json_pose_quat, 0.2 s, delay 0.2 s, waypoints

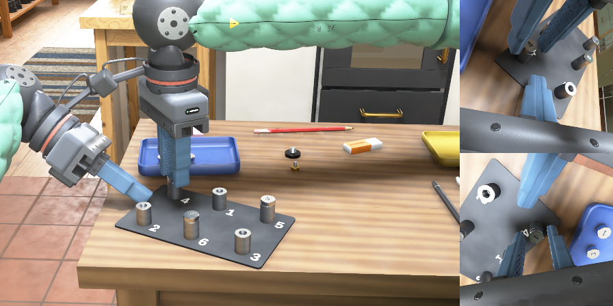R 791 -176 861, 0 0 -100, 97 -23 0, 29. L 803 -128 838, -66 -48 -58, -71 64 28, 0. Camera 234 258 1227, 65 -62 -43, -69 -73 1
{"right": {"position": [0.791, -0.176, 0.861], "rotation": [0.001, -0.785, -0.619, -0.001], "gripper": 0.029}, "left": {"position": [0.803, -0.128, 0.838], "rotation": [0.453, 0.418, -0.785, 0.063], "gripper": 0.000}}

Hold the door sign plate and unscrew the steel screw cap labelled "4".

{"right": {"position": [0.791, -0.175, 0.860], "rotation": [-0.002, -0.782, -0.624, 0.001], "gripper": 0.000}, "left": {"position": [0.803, -0.128, 0.834], "rotation": [0.449, 0.414, -0.790, 0.063]}}
